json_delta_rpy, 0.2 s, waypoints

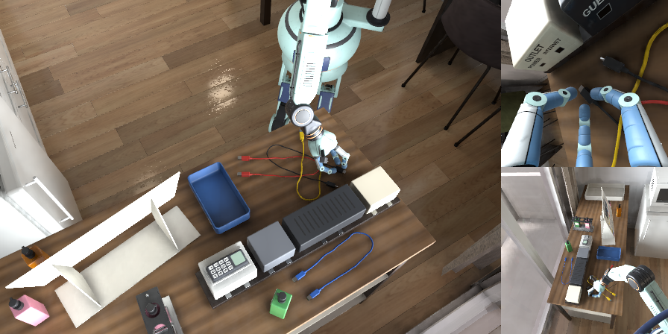R 523 187 29, 12 63 -77, -15 -76 -64, 24, tips 0 -21 145, 16 10 145, -17 10 145. Base. Camera 1274 105 1190, -49 -14 -86, -28 96 0

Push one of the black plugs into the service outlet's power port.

{"arm": {"position": {"x": 0.1, "y": 0.0, "z": -2.5}, "grip": 0.11, "thumb": {"thumb_x": 0.0, "thumb_y": 4.6, "thumb_z": -1.4}, "index": {"index_x": -5.5, "index_y": -3.2, "index_z": -2.3}, "middle": {"middle_x": 5.0, "middle_y": -3.2, "middle_z": -2.3}}}
